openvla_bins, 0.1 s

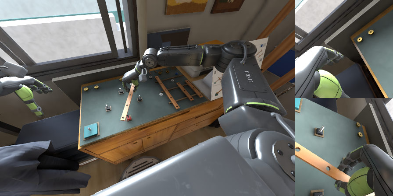R -91 -46 569, 0 62 78, -99 -10 8, 16, tips 15 31 124, 24 62 125, 7 62 125, -9 41 58, -20 38 54. L -385 11 366, 0 63 78, 36 72 -59, 96, tips 15 12 123, 21 -106 124, 4 -106 125, -13 -107 122, -28 -104 102. Base. Head -21 51. Camera 498, 0 -63 -78

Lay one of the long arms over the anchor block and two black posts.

112 134 124 128 134 136 3 128 128 128 128 128 128 128 128 128 128 128 128 128 128 128 128 128 128 128 128 128 255 128 128 128 128 128 128 128 128 128 128 128 128 128 128 128 128 128 128 128 128
